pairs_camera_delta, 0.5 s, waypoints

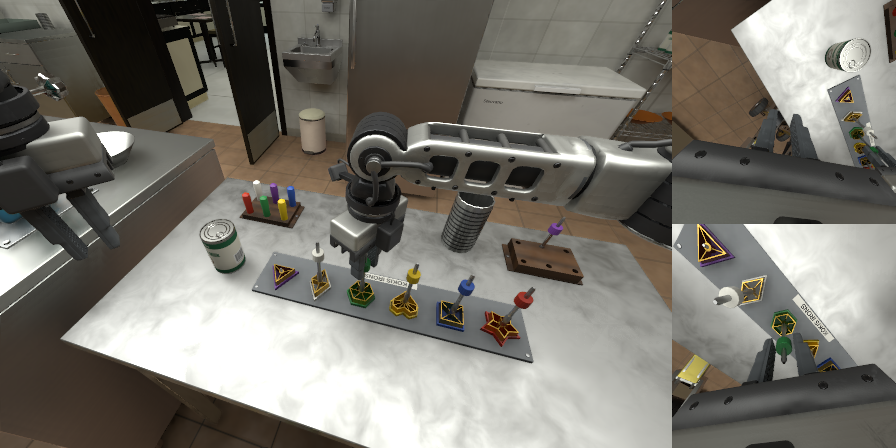R 47 67 443, 0 73 68, 71 -48 52, 26. L -271 19 300, 0 73 68, 83 -37 40, 20. Base. Head 3 43. Camera 451, 0 -73 -68

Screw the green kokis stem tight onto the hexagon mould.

R: position x=+0 y=+0 z=+0 rotation rx=-0.1 ry=+3.0 rz=+2.7 grip=-16 | L: position x=+0 y=+0 z=+0 rotation rx=-0.1 ry=+0.0 rz=+0.0 | base forward=+0 left=+0 turn_left=+0.0
